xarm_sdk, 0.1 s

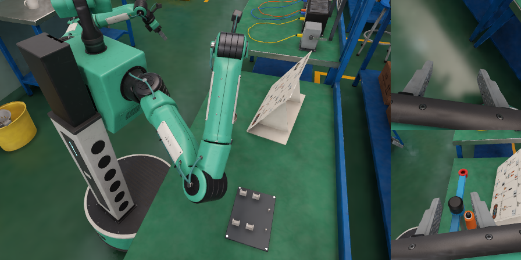R 277 -432 477, 72 45 -53, 54 -84 1, 44. L 642 247 211, 47 -21 -86, -43 -90 -2, 68. Base. Camera -424 -847 921, 55 44 -71, 61 -79 -2
right.set_servo_cartesian([277.1, -432.0, 477.0, 179.2, -57.8, 33.1])
right.set_gripper_position(343)
left.set_servo_cartesian([641.8, 246.9, 210.5, -178.9, -30.8, -26.0])
left.set_gripper_position(527)
base.move(0.0, 0.0, 0.0)

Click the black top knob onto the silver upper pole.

right.set_servo_cartesian([275.2, -433.0, 479.1, 179.4, -58.0, 32.9])
left.set_servo_cartesian([641.6, 247.1, 210.4, -178.9, -30.8, -25.9])
